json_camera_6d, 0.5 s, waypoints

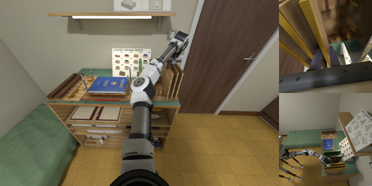R 223 -193 731, 0 45 89, -100 -1 0, 20. Base. Head 0 39. Camera 551, 0 -78 -63
{"arm": {"position": [0.223, -0.193, 0.731], "rotation": [-0.010, 0.894, -0.447, -1.000, -0.010, 0.004], "gripper": 0.020}, "base": [0.000, 0.000, 0.000], "head": [0.000, 0.680]}

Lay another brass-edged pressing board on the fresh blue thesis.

{"arm": {"position": [0.223, -0.178, 0.757], "rotation": [-0.011, 0.895, -0.446, -1.000, -0.010, 0.004], "gripper": 0.020}, "base": [0.000, 0.000, 0.000], "head": [0.001, 0.680]}
